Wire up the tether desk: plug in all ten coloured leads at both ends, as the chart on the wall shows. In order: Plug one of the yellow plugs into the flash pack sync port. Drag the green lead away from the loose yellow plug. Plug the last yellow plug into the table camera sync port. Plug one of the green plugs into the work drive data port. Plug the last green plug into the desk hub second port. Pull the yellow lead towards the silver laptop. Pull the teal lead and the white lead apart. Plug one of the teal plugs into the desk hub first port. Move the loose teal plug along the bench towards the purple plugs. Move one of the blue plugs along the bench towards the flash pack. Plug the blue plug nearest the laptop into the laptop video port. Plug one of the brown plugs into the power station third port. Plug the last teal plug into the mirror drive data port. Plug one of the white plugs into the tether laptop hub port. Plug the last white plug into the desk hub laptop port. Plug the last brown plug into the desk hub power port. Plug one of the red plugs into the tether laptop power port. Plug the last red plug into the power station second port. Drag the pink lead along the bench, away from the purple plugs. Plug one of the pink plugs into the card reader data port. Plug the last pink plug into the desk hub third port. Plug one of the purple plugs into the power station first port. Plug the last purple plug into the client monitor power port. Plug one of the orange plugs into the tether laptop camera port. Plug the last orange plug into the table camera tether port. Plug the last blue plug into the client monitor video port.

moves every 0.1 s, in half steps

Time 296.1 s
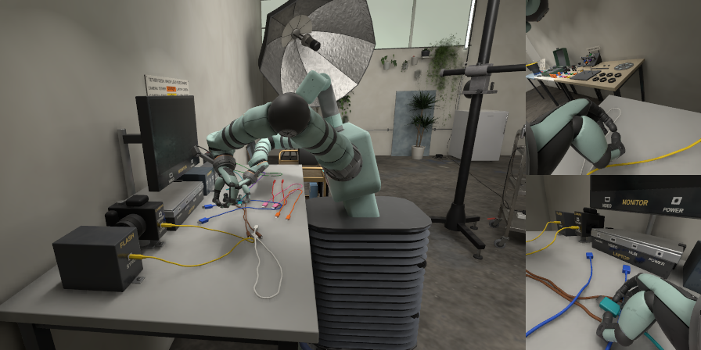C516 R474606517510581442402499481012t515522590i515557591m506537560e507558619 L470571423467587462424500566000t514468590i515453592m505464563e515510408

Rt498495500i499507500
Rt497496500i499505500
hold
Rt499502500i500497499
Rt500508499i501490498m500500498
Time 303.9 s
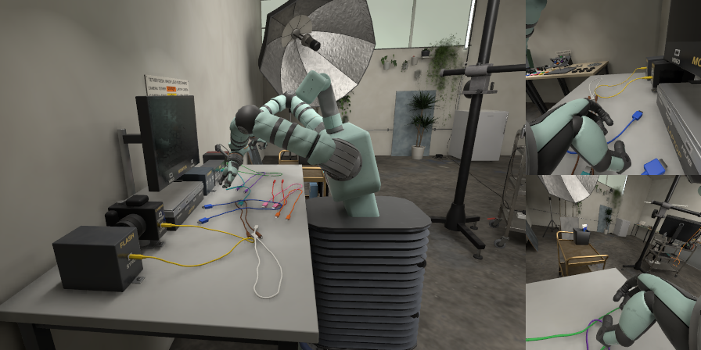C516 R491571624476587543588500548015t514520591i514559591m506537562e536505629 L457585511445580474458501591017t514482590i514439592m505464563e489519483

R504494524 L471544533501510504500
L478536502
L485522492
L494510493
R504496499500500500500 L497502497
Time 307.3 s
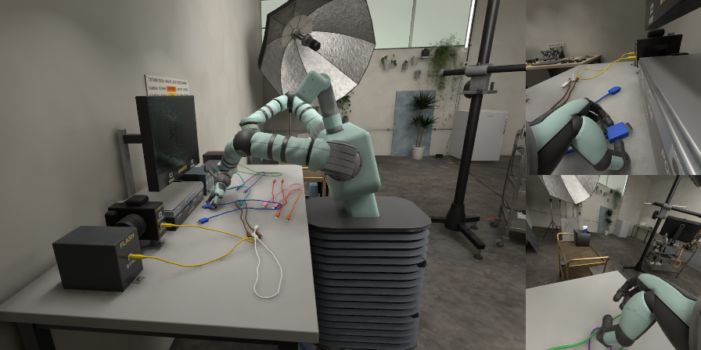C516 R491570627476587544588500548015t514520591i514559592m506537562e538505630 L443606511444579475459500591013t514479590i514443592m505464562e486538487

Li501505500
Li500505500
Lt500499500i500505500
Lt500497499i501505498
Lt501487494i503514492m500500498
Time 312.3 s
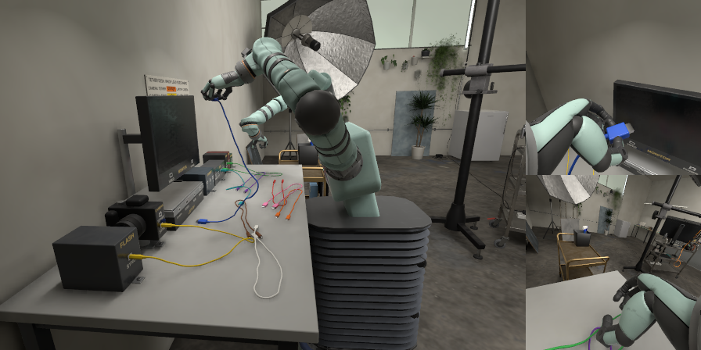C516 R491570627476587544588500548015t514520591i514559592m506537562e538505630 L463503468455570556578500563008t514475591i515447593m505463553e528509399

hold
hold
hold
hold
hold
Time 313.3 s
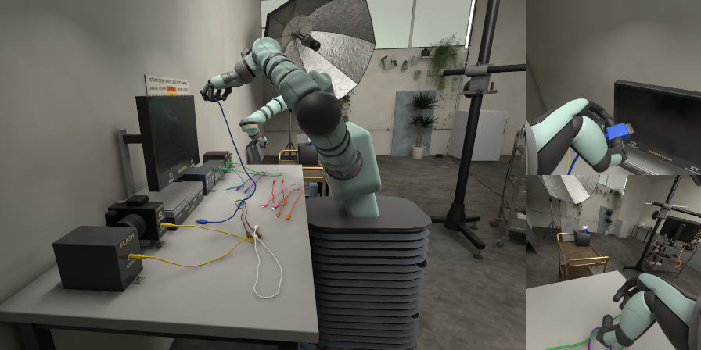C516 R491570627476587544588500548015t514520591i514559592m506537562e538505630 L462503466456571555578500562008t514475591i515447593m505463553e529510399

L488502456499506498500
L484502442498508499500
L479506423496510499500
L476510409498512499500
L473512402497512497500
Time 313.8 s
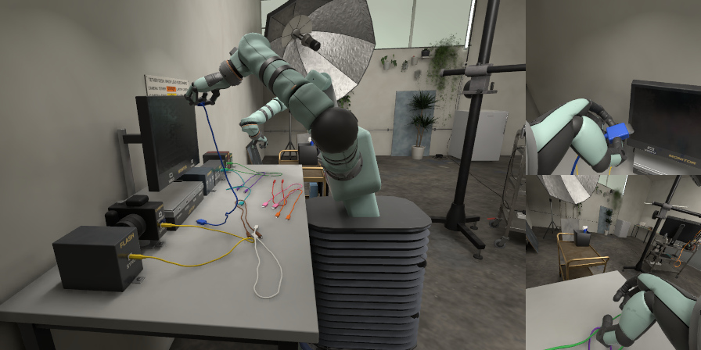C516 R491570627476587544588500548015t514520591i514559592m506537562e538505630 L456506446463573558584500554007t513475591i516447593m505463553e536517392

L473516402495512497500
L475526405494508500500
L478536411496506499500t505477485i505524481
L481546414495504497500
L484554417495500497500
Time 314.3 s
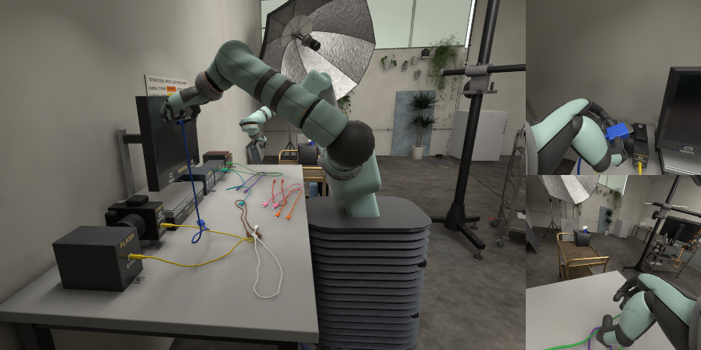C516 R491570627476587544588500548015t514520591i514559592m506537562e538505630 L448517420469576557588500548008t514475591i515447593m505463553e543524388

L485558421496498499500
L487558421494498500500
L489562422493498496500e507518494
L492566425492496494500
L497568428490496494500
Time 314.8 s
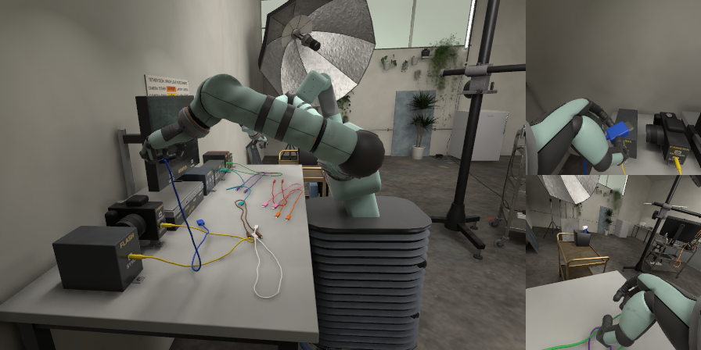C516 R491570627476587544588500548015t514520591i514559592m506537562e538506630 L445536398471580552587500549008t516475591i515447592m505463553e547528387

L503570433488494495500
L508572438486492493500
L515576440486492493500
L525578448488494493500
L536580457492494494500
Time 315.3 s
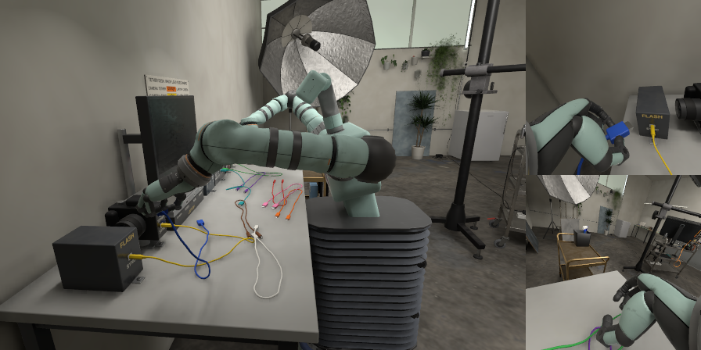C516 R491570627476587544588500548015t514520591i514559592m506537562e538505630 L448559381474587541584500554008t516475591i515447592m505463553e552531385

L550578472495496497500e542522495
L562576483e553528496
L565574497e558526501
L566574507499502498500e555524504
L562574521e552522507
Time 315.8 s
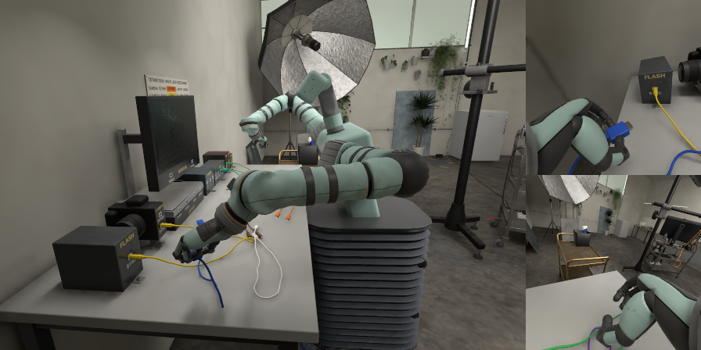C516 R491570627476587544588500548015t514520591i514559592m506537562e538506630 L465581378474588539583500555008t516476591i515447592m505463553e568538385

L555574537500504500500e546508508
L545570552500506500500e525486508
L530564564500508500500e502464506
L512552567502508499500e477464500
L496538563502508499500
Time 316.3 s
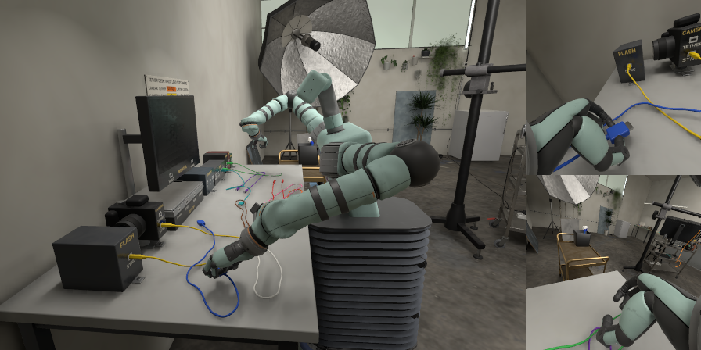C516 R491570627476587544588500548015t514520591i514559592m506537562e538506630 L473599394476588540587501550008t516476591i515447592m505463553e573534387

L491528552
L491522538
L492514525500502500500
L494510516
hold
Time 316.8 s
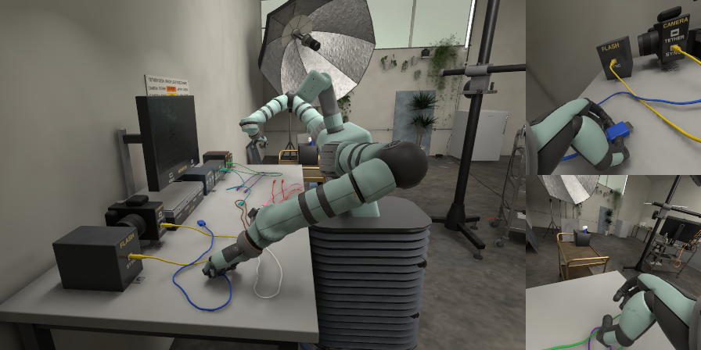C516 R491570627476587544588500548015t514520591i514559592m506537562e538505630 L471605402477588541588500548008t516476591i515447592m505463553e567534386

L501498502
L502496501
hold
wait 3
L502498501
hold
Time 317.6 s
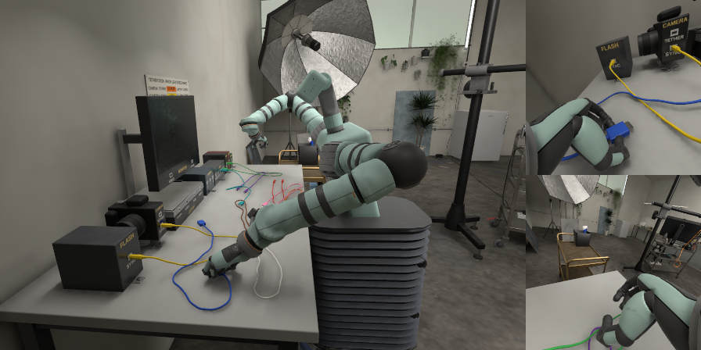C516 R491570627476587544588500548015t514520591i514559592m506537562e538505630 L471605402477588541588501548008t516476591i515447592m505463553e567534386

hold
Lt500481490i504519488
L502498501t500493497i501507497
Lt500501500i500499500
Lt500502500
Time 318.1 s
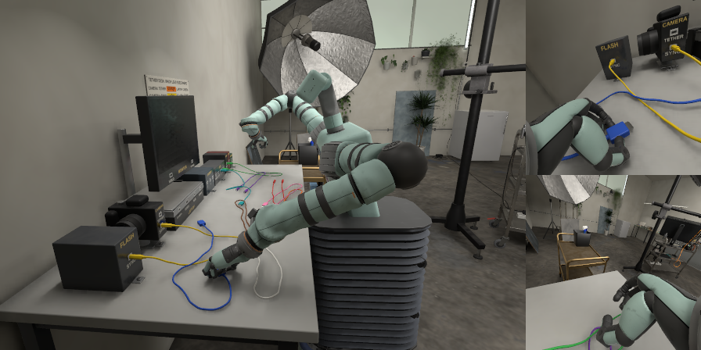C516 R491570627476587544588500548015t514520591i514559591m506537562e538505630 L471605402477588541588500548009t516477592i514446593m505463553e567534385

Lt500502500i500498500
Lt500502500i500498500
Lt499505500i499494499m500500501
Lt498506499i499493499m500501505
Lt498503499i499496499m500500505
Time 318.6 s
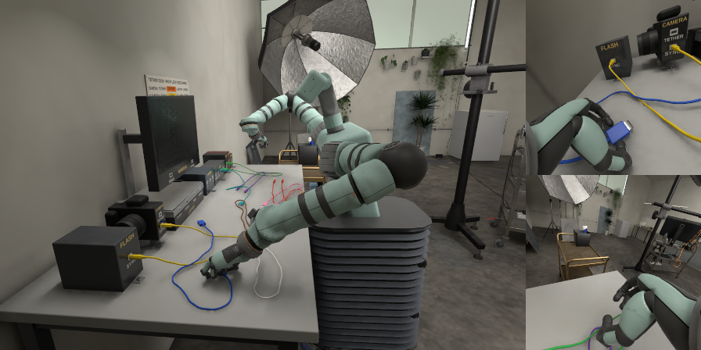C516 R491570627476587544588500548015t514520591i514559591m506537562e538505630 L471605402477588541588501548018t515483591i514439592m505463556e567534385

Lm500500505
Lm500500505
hold
hold
hold
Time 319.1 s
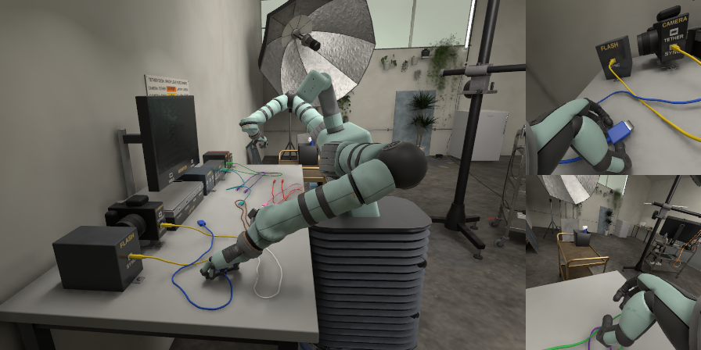C516 R491570627476587544588500548015t514520591i514559591m506537562e538505630 L471605402477588541588501548019t514483591i514439592m505463562e567534385

hold
hold
L501478502
L501456502
L500436508505498503500e520494505
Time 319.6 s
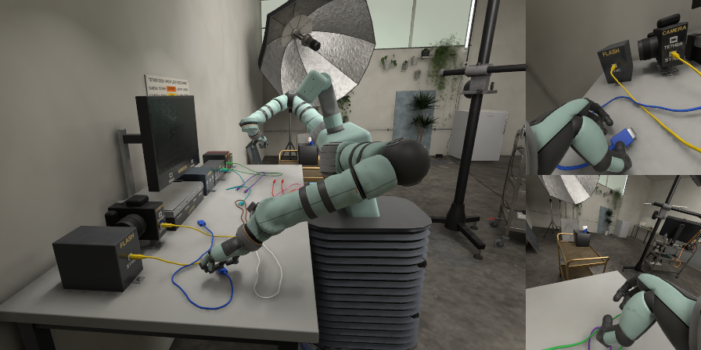C516 R491570627476587544588500548015t514520591i514559592m506537562e538505630 L470599402477588541587500548019t514483591i514439592m505463562e568533386

L498424517509496504500e524498506
L492434539512496505500e507502502
L484452562512496507500e491506496
L479468574513496509500e475508492
L478482580513496509500e464508491
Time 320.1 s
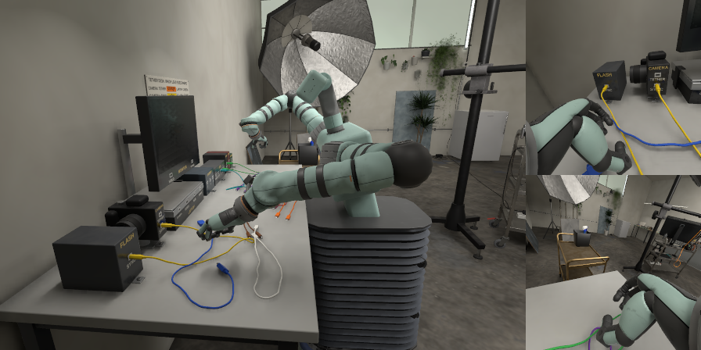C516 R491570627476587544588500548015t514520591i514559591m506537562e538505630 L466586417470582549585500552019t514483591i514439592m505463562e570534386

L479488582513494509500e456508491
L480490580513494509500
L484490562510496508500
L491492542508498506500
L497494521
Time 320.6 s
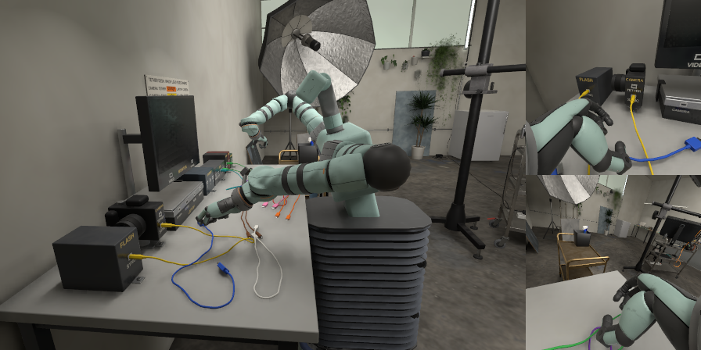C516 R491570627476587544588500548015t514520591i514559591m506537562e538505630 L461584434463575555583500556019t514483591i514439592m505463562e559535385

hold
L502496501
hold
hold
B493496500
B482488500
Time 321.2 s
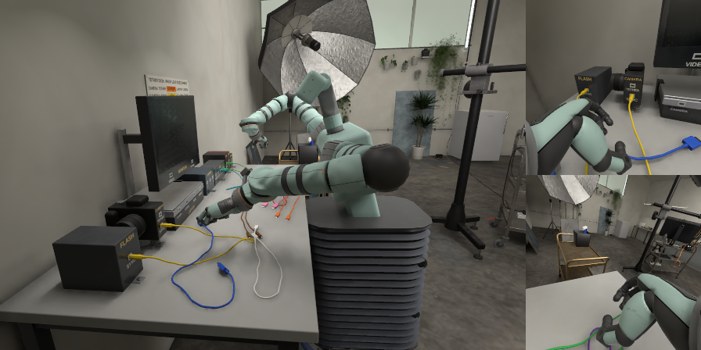C516 R492570627477587544588499548015t514520591i514559592m506537562e540505631 L462585435463575556583500555019t514483591i514439592m505463562e560535385

L509490504 B471480500
B462473500
B456469500
B454468500
B455469500
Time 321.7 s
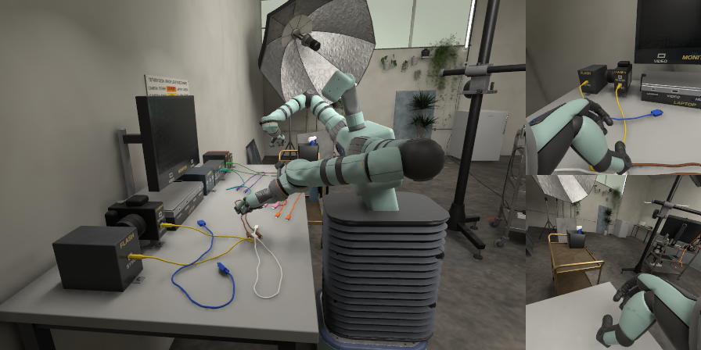C516 R519570642476587544588500548015t514520591i514559592m506537562e562505643 L488584450463574555583501555019t514483591i514439592m505463562e582535398

B460472500
B468477500
B478485500
B490493499
hold
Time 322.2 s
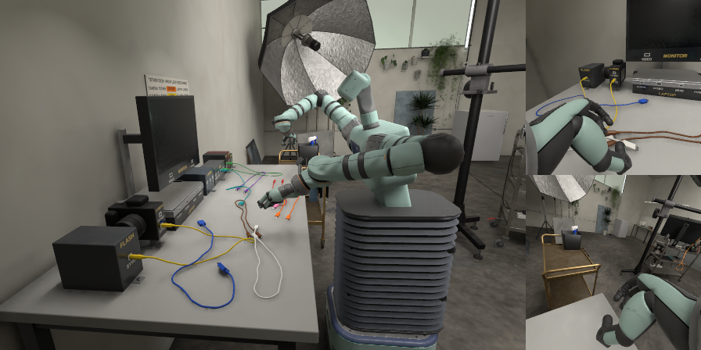C516 R532570650476587544588500548015t514520591i514559592m506537562e578506652 L501584458463575555583501555019t514483591i514439592m505463562e597534407

hold
hold
hold
hold
hold
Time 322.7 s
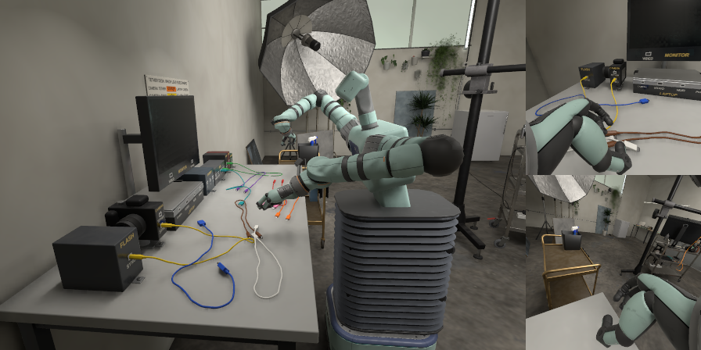C516 R532570649476587544588500548015t514520591i514559592m506537562e578505652 L501584457463574555583501555019t514483591i514439592m505463562e598535407

hold
hold
hold
L483496505
L459496509
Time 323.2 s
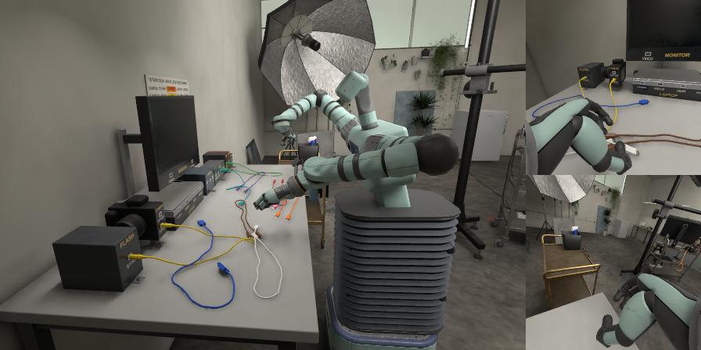C516 R532570649476587544588500548015t514520591i514559592m506537562e578505652 L497584458463574556583500555019t514483591i514439592m505463562e595534407

L433496512
L413498515
L408498519
L408498519
L409502516
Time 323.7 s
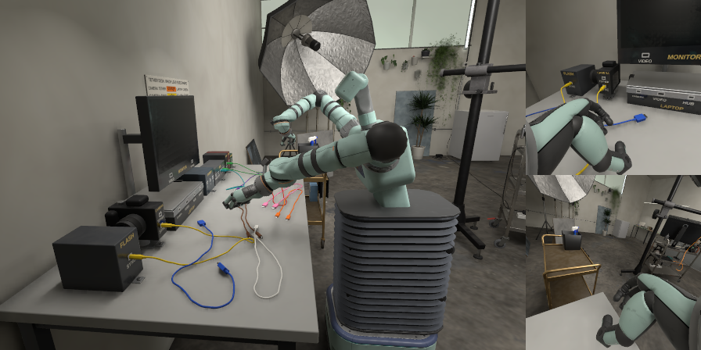C516 R531570649476587544588500548015t514520591i514559592m506537562e578505652 L473585462464575556584500555019t514483591i514439592m505463562e570527413

L410510518501498502500
L412522518
L419532516
L439530510
L460522507
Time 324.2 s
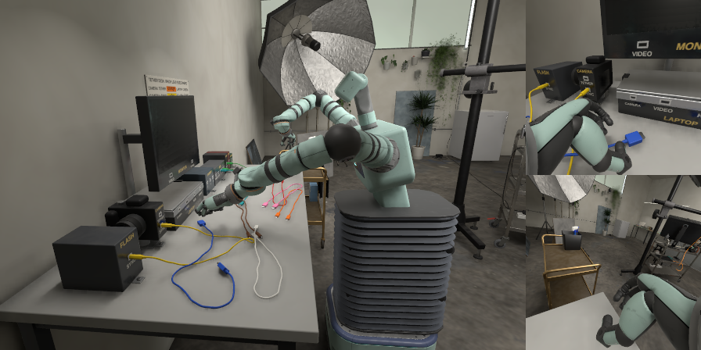C516 R531570649476587544588500548015t514520591i514559592m506537562e578505652 L451593466463574556583500555019t514483591i514439592m505463562e549529424

L478510504
L490504501
L496500501
hold
L500498500
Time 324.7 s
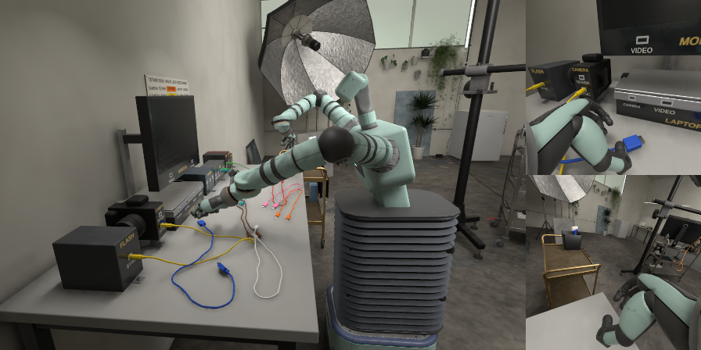C516 R531570649476587544588500548015t514520591i514559592m506537562e578505652 L449594467463574556583500556019t514483591i514439592m505463562e546531426

hold
hold
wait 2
L495512512500504500500
L486530525500508500500
L481536530500506500500
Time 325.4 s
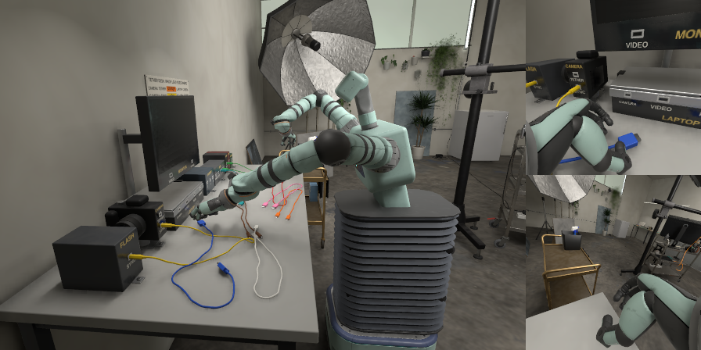C516 R531570649476587544588500548015t514520591i514559592m506537562e578505652 L447598470464574557585500553019t514483591i514439592m505463562e543533428

L483534527
L492526517
L499518504
L504512499
L504504499
